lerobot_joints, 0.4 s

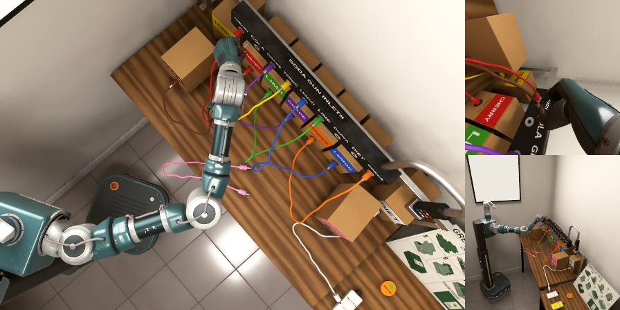R joints 88 58 -71 69 90 -50 -68, 733 -385 315, 63 -35 -69, 49 87 0, 5, tips 15 32 124, 16 59 125, 7 45 62, -10 43 55, -22 42 50. Torso joints 729. Base. Camera 343 -493 1338, 8 2 -100, 33 -94 1
{"j1.pos": 88.1, "j2.pos": 57.7, "j3.pos": -71.0, "j4.pos": 69.0, "j5.pos": 89.8, "j6.pos": -49.8, "j7.pos": -68.3, "grip.pos": 5, "thumb_x.pos": 15.0, "thumb_y.pos": 32.2, "thumb_z.pos": 124.0, "index_x.pos": 15.7, "index_y.pos": 59.3, "index_z.pos": 125.2, "middle_x.pos": 6.7, "middle_y.pos": 45.0, "middle_z.pos": 61.9, "ring_x.pos": -10.4, "ring_y.pos": 43.4, "ring_z.pos": 55.0, "little_x.pos": -22.4, "little_y.pos": 42.0, "little_z.pos": 50.1, "t1.pos": 728.7, "forward.pos": 0.0, "left.pos": 0.0, "turn_left.pos": 0.0}

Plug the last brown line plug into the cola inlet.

{"j1.pos": 86.7, "j2.pos": 53.6, "j3.pos": -69.1, "j4.pos": 56.9, "j5.pos": 96.5, "j6.pos": -54.6, "j7.pos": -77.1, "grip.pos": 0, "thumb_x.pos": 17.5, "thumb_y.pos": 48.3, "thumb_z.pos": 118.8, "index_x.pos": 17.9, "index_y.pos": 43.3, "index_z.pos": 119.2, "middle_x.pos": 6.6, "middle_y.pos": 45.1, "middle_z.pos": 61.9, "ring_x.pos": -10.5, "ring_y.pos": 43.6, "ring_z.pos": 54.7, "little_x.pos": -22.1, "little_y.pos": 42.0, "little_z.pos": 50.1, "t1.pos": 728.7, "forward.pos": 0.0, "left.pos": 0.0, "turn_left.pos": 0.0}
